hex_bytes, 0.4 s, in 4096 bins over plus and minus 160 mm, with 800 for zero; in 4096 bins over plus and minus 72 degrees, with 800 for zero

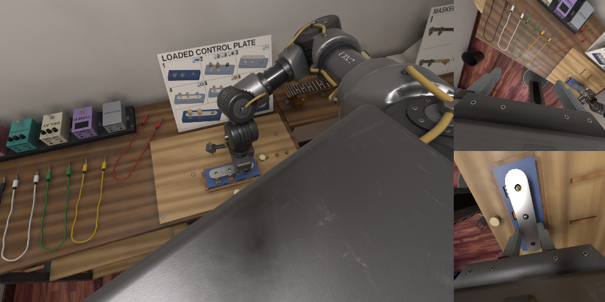R 37 677 325, 0 100 0, -27 0 96, 33. L -519 247 210, 0 100 0, 81 0 58, 110. Head -36 60. Camera 747, 0 87 50, 100 0 0

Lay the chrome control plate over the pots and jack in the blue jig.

8097F8871800800800FFF800800800800800800000800800
